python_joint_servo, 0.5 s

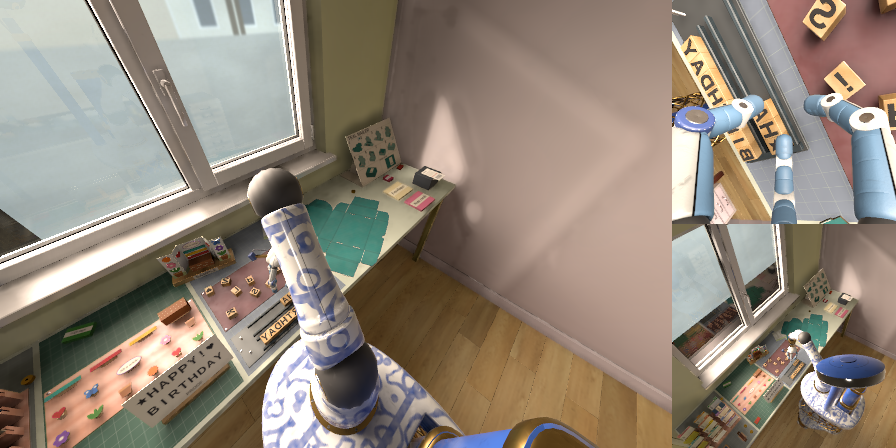R joints 15 42 -9 103 26 59 21, 442 -75 823, -21 38 -90, 43 -79 -44, 43, tips 0 -30 147, 25 15 147, -25 15 147. Torso joints 508. Base. Head -46 44. Camera -3 92 1536, 50 -52 -69, -72 -69 0
arm.servo_j([0.254, 0.741, -0.155, 1.798, 0.448, 1.027, 0.362])
arm.gripper.move(0.043)
arm.move_thumb(0.000, -0.030, 0.147)
arm.move_index(0.025, 0.015, 0.147)
arm.move_middle(-0.025, 0.015, 0.147)
torso.move(0.508)
base.move(0.000, 0.000, 0.000)
head.move(-0.803, 0.767)

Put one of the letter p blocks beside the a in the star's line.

arm.servo_j([0.183, 1.005, -0.089, 1.235, 0.069, 1.354, -0.033])
